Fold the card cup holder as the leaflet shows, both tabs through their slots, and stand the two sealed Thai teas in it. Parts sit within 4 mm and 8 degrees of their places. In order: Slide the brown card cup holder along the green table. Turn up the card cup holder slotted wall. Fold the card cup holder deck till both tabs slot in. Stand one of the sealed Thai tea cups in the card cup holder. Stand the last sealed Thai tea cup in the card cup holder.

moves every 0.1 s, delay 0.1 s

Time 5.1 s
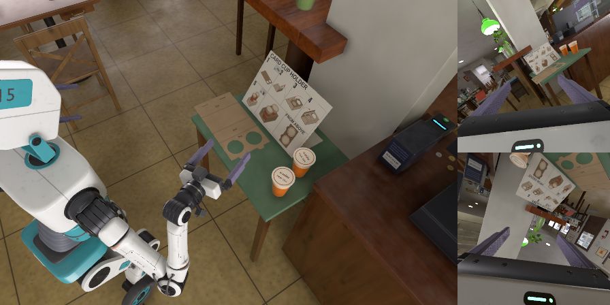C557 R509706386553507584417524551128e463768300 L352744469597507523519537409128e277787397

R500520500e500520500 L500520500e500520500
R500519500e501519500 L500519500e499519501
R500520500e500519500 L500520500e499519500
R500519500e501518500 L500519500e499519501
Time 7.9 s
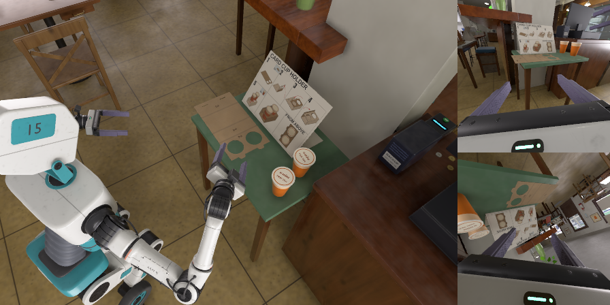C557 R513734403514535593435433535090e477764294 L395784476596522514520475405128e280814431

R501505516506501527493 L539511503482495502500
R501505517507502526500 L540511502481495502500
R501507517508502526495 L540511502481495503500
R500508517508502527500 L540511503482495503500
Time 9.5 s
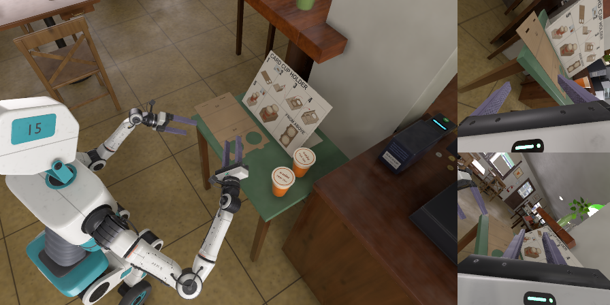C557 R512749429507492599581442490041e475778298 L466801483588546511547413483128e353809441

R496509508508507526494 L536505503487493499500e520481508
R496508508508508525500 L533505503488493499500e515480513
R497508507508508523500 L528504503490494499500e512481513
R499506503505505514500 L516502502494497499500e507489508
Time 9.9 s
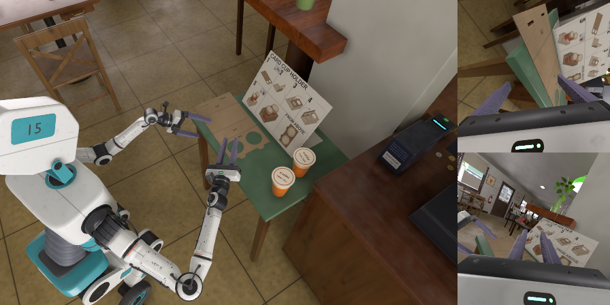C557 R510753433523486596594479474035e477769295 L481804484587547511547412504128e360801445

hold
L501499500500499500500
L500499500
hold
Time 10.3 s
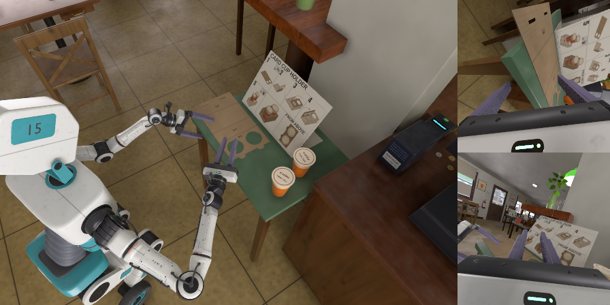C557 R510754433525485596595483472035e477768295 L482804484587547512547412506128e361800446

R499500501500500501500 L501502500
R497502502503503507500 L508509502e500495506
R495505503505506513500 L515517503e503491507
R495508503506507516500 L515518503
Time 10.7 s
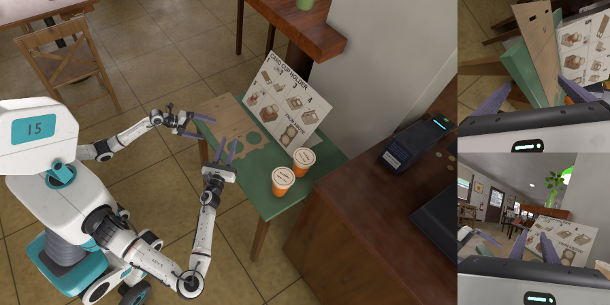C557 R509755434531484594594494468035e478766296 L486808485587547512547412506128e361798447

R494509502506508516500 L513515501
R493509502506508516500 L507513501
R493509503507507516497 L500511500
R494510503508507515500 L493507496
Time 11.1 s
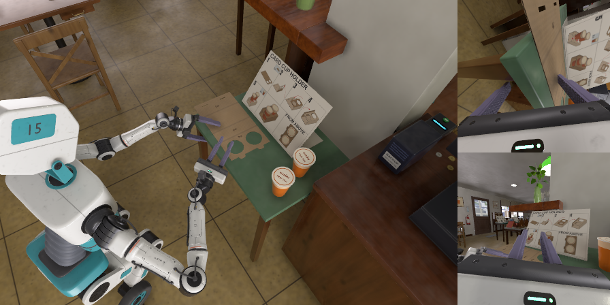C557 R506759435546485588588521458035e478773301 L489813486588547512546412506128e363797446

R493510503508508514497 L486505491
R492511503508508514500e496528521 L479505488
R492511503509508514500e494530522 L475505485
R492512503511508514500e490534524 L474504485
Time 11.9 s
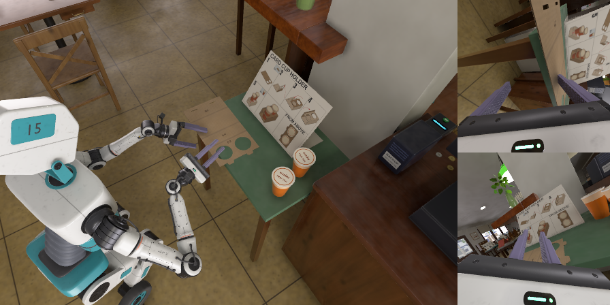C557 R498770437571487569558567454032e468802321 L472813475588546512546411506128e348811441

R487518504513507512500 L494489500500501500500
R487519503512508512500e472527524 L487485514500504494500
R486520503512507512500e472522523 L476487527499507489500
R486521504513507511500e470520521 L471489533499508487500
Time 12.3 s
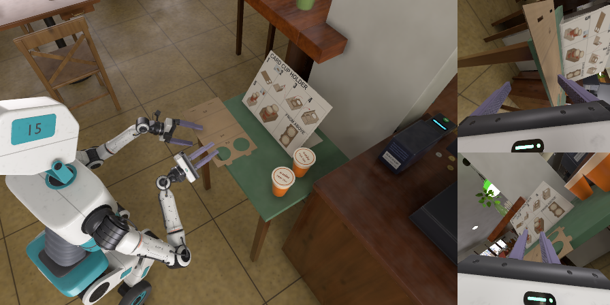C557 R492779439581489558538585463032e455814332 L466808480592539507539408504128e342812446

R487521504513507511500e469518521 L471488534500508487470
R487521503513507511500e470515520 L471489534500508487500
R487521503513507511500e471512519 L471490533500508486460
R487521504513507511500e473509518 L471490533500508486460
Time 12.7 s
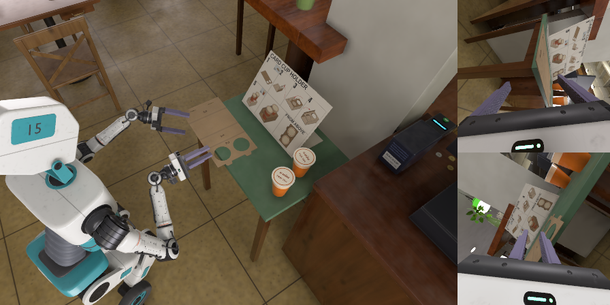C557 R486788440588493547519596479032e442821341 L453803496598520496520402501108e331811453

R487522504513507511500 L471491532499508487460
R487522503514507511500 L474491528500507488460
R488520502513506510500 L479493523500506490460
R493512501508503506500 L488495513500503494460
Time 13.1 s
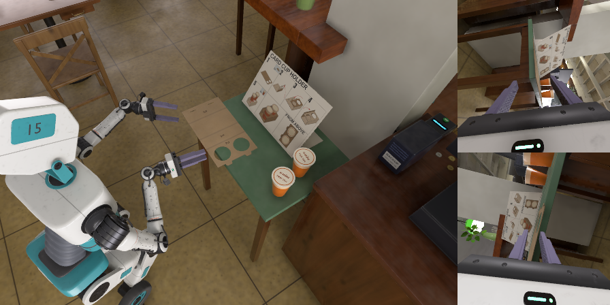C557 R480798442593499537502600498032e430824348 L441800508599501485502400500088e331806458

L496498504
hold
hold
L501501500500500500460
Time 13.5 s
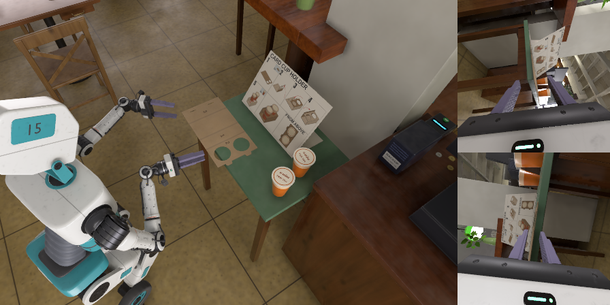C557 R480799442593500536500600500032e429824348 L440799509599500484500400500052e331806458

L500500500500500500478
hold
hold
hold
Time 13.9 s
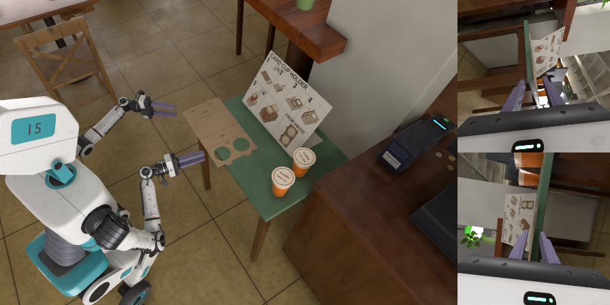C557 R480799442593500536500600500032e429824348 L440799509599500484500400500032e331806458

R513500506 L516501498e515497499
R524500510500501500500 L531500496
R523501508 L529500495
R513500505 L516500497
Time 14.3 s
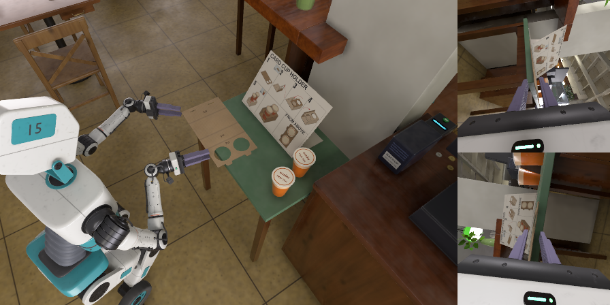C557 R488799445594500535500600500032e432823350 L449799508599500484500400500030e339803458

R506499503 L507500499
R502500501
hold
R500500500500500500468 L500500500500500500470
hold
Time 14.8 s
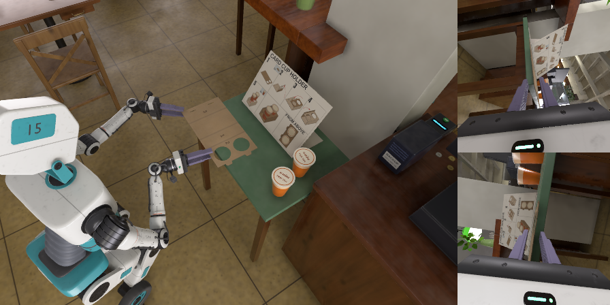C557 R489799446594500535500600500032e433822351 L451799508599500484500400500030e340803458

hold
hold
hold
hold
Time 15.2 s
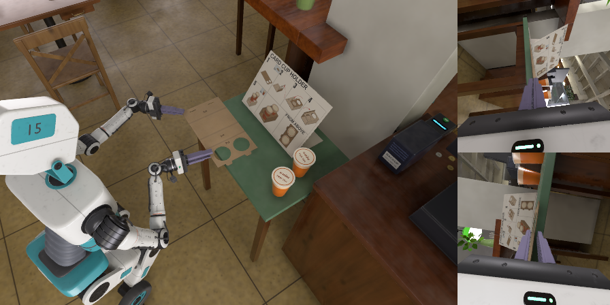C557 R489799446594500535500600500001e433822351 L451799508599500484500400500001e340803458

hold
hold
R499491501490499494500
R498482502480499489500e513495503
R497479504477500487500e515493506
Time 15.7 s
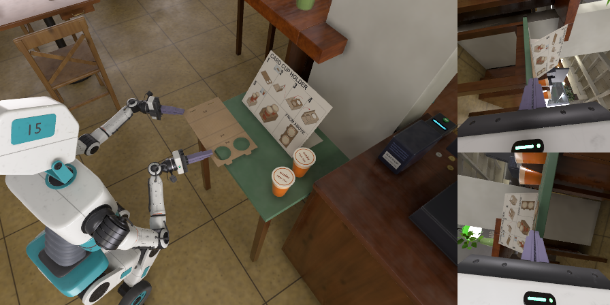C557 R489796446594498535507599489001e436821352 L451799508599500484500400500001e340803458

R496479506476500486500
R495479509476499486500
R494481511476499486500
R492482513477500486500
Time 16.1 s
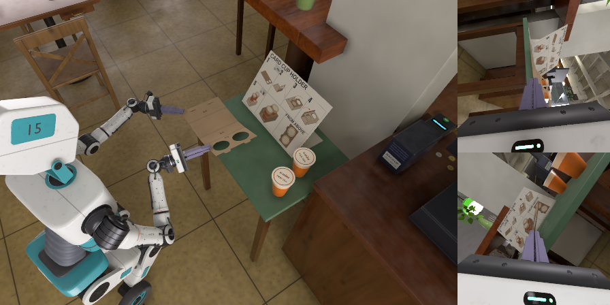C557 R488786448592491537527586455001e441818355 L451799508599500485500400500001e340803458

R491484515477500487500
R491486516476499487500e511491511
R490487517476499486500e512490510
R490490517477499486500e509491511
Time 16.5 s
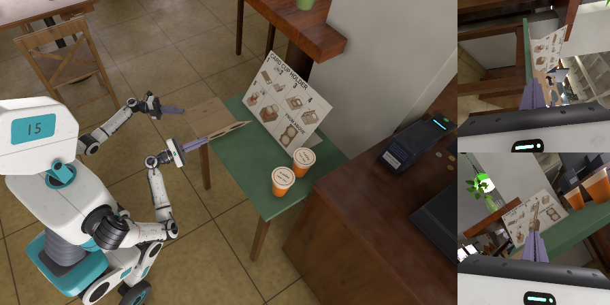C557 R484779454590485542542557429001e445815360 L451799508599500485500400500001e340803458

R489491518477500487500e507492511
R489493519477500487500
R489495519477499487500
R491498516477499487500
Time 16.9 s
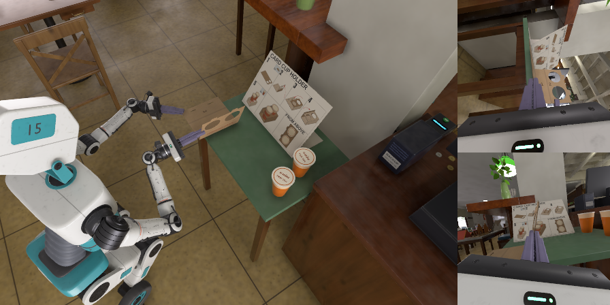C557 R479775462586482547550518415001e447811365 L451799508599500485500400500001e340803458

R492500513476500487500
R494501510476500486500
R496502507477500487500e513491500
R498502506477500487500
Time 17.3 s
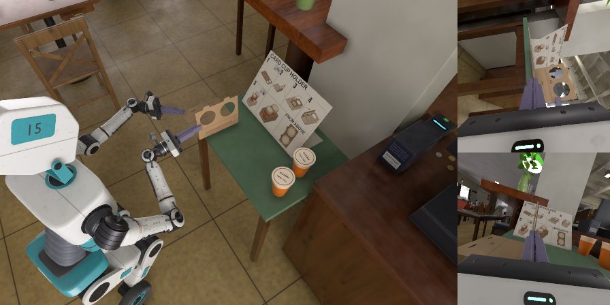C557 R476775468582483555549472418001e451808366 L451799508599500484500400500001e340803458

R498503506476500487500
R497504505476500486500
R497504505477500486500
R498505504477500487500
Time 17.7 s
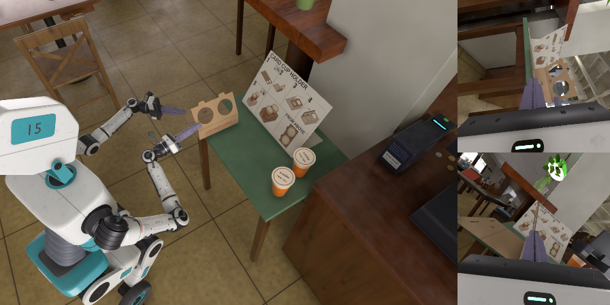C557 R474777470579486560540439432001e456805366 L451799508599500484500400500001e340803458

R498505504477500487500e512489501
R498506504476500486500
R499506503476500486500
R499507503477500486500
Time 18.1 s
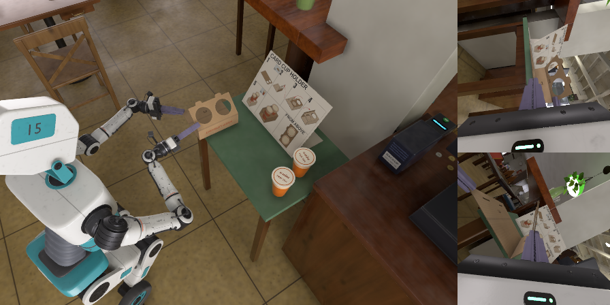C557 R473779472577492564524412459001e460800366 L451799508599499484500400500001e340803458

R499507502477500486500
R500507501476500487500
R500506501478500488500e509488504 L500499500502501501500
R500505501487500492500 L501493500510500506500
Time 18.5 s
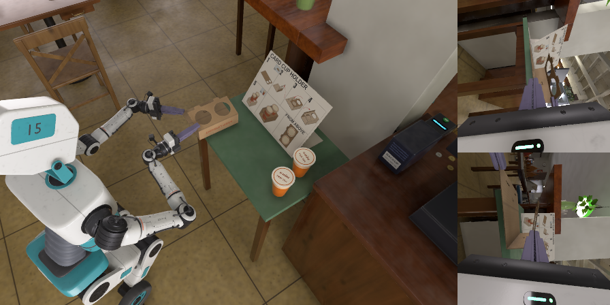C557 R473782472576499565504400493001e464796367 L451799508599500484500400500001e340803458

L501486499519500512500
L501483497522500514500
L502483495522501513500
L504484494523501513500
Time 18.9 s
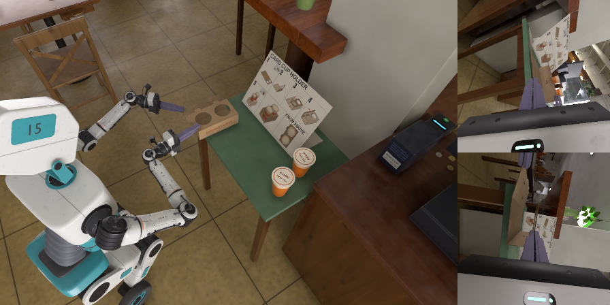C557 R473783473576500565500400500001e464795368 L452793507597521488517405473001e335798464

L505484492523501514500e501482513
L505486490523501514500
L505488490521501513500
L503493494513501508500
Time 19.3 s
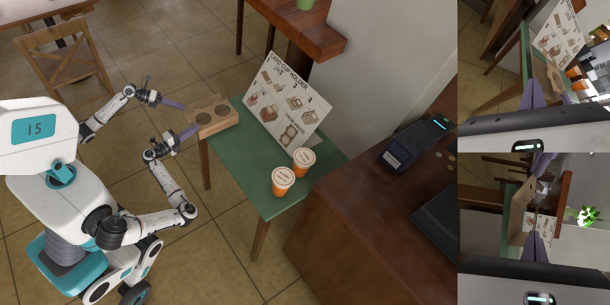C557 R473783473576500565500400500001e464795368 L454786503590543499535426443001e336790470

hold
L500501500
R500500500
L501500499502500501500
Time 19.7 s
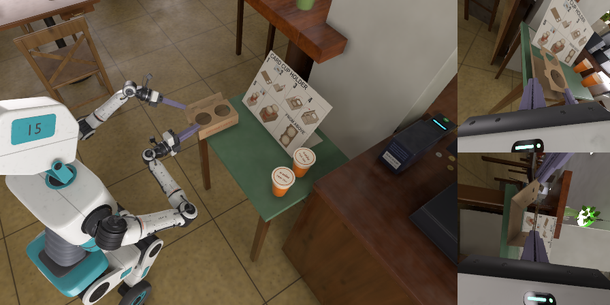C557 R473783473576500565500400500001e464795368 L454784502588547502537431437001e336789470

R501500499499500499500 L504496494511500507500
R501500498498500499500 L507491489520500513500
R501500498 L509491485524500515500
L509493484525500515500
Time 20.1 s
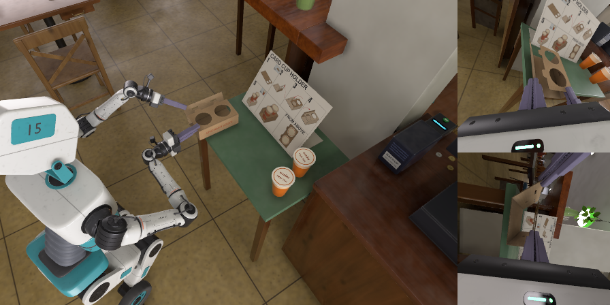C557 R473783472576500565499400502001e465795367 L457781499582556513545451426001e341782472

L510495484525501515500
L510497484524501515500
L509500485522500513500
L507502488518500511500
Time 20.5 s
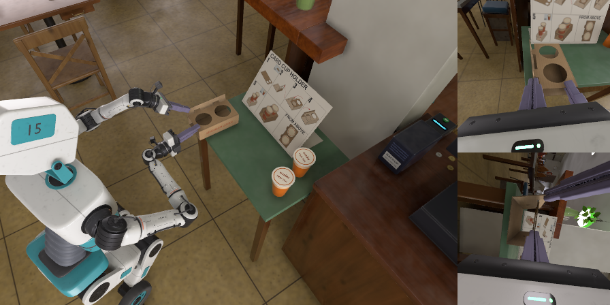C557 R473783472576500565499400502001e465795367 L461778492569563535551492414001e351773472

L505502493511500508500
L503503496506500505539
hold
hold
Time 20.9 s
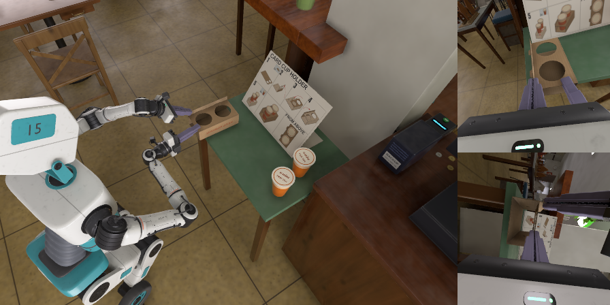C557 R473783472576500565499400501001e465795367 L462779489562563546552511415010e354770471

hold
hold
hold
hold
hold
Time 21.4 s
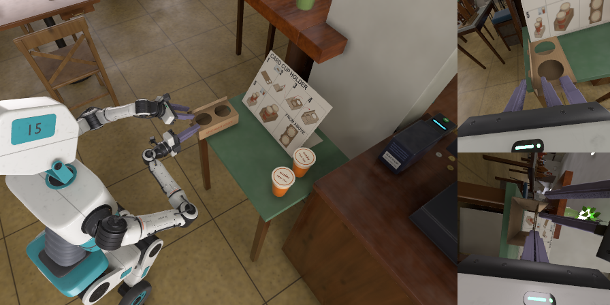C557 R473783472576500565499400502001e465795367 L463779489562564545551510415040e355770471

R511500507 L492492495
R522500513 L485485489
R525500515 L482482488
R522501514500499500519 L484483489e497498502
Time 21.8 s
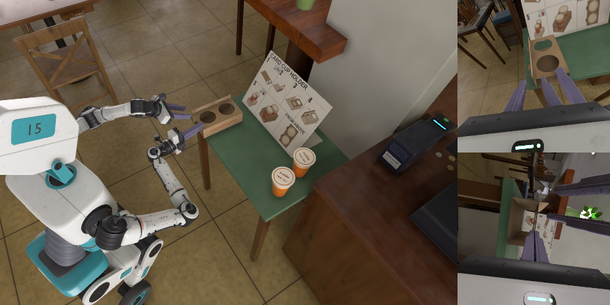C557 R481783477576500565499400502001e466793368 L457774485563563545551510415040e352769472

R514501509 L491490493
L497498497
R500500500
hold
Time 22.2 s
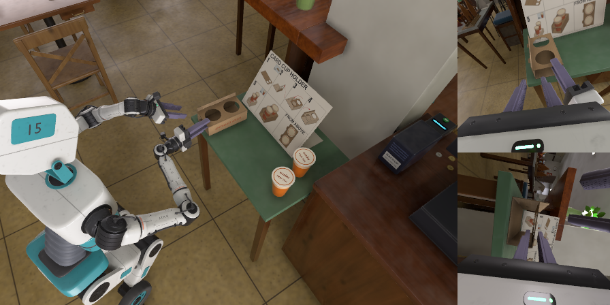C557 R484783479575500566499400502020e466792368 L455771483563564545551510415040e352769472

hold
hold
R489499485501501502500 L488497515
R482497468503502504511 L475494531
R495493459508505508500e505507481 L470496540
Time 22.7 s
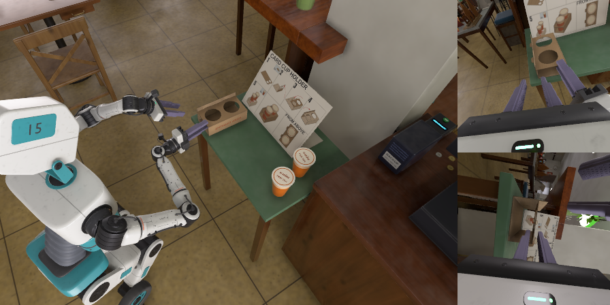C557 R480782472576501565502400500020e467794365 L449770490562564545551510415040e347769475

R514491455512508513521 L472499543
R523491454513509515500 L473501545
R525490454514509516517 L475500542
R527490455515510516500 L485500526
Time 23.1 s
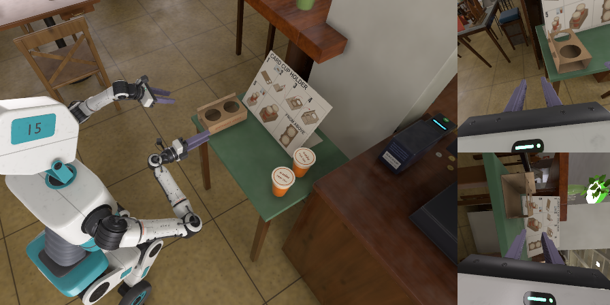C557 R488778452582507556523405479054e470797353 L437769509563564545551510415040e333769479

R530490457515510516516e507500476
R534490460516510516500e508497477 L500500500
R537489464516510515517e506497479
R539489469515510515500e505496482 L500500500
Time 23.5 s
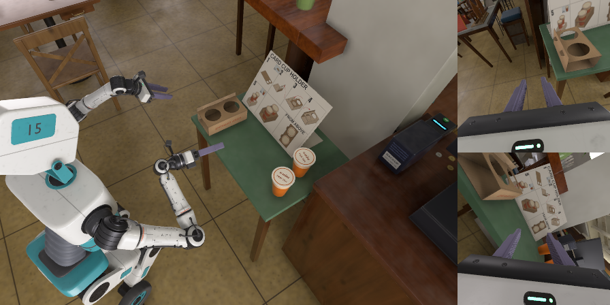C557 R503773434587516547540421454087e473796342 L436769511563564545551510415040e332770480

R541489472515510515517e506495484
R540490471515509514500
R539491468514508515510
R536491466514508516500
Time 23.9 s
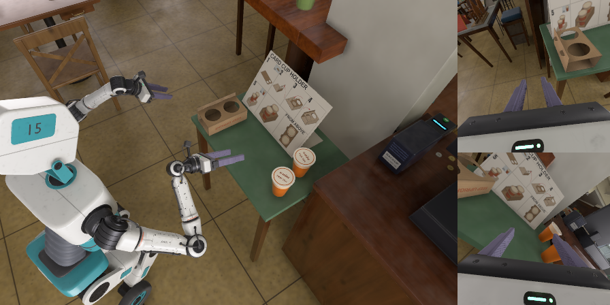C557 R521769421587527540548444432115e475794334 L436770511563564545551510415040e332770480

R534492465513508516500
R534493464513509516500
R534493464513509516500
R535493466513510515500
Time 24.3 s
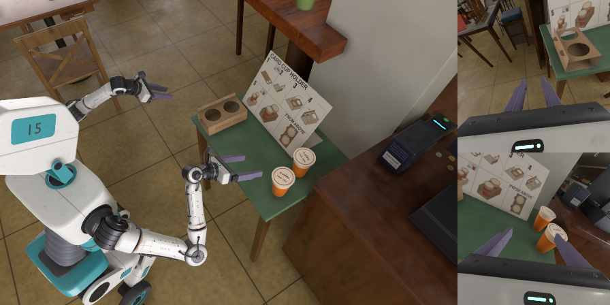C557 R536766405583541536549473417115e477792329 L436769511563564545551510415040e332770480

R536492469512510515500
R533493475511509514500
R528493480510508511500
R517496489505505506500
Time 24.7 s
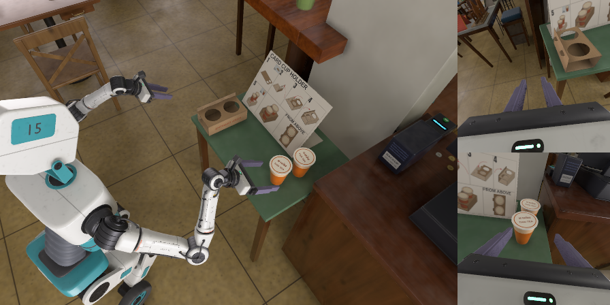C557 R552762393578553534540500408115e479788331 L436769511563564545551510415040e332770480

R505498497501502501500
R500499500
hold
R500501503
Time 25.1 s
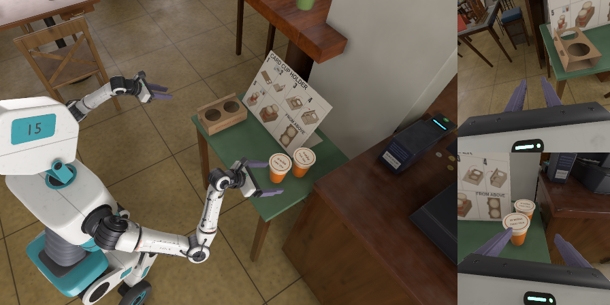C557 R552762393578553533539500408115e480787331 L436769511563564545551510415040e332770480

R502502520500497500500
R504504538500494500500
R510509542500494500500
R517513536500495500500
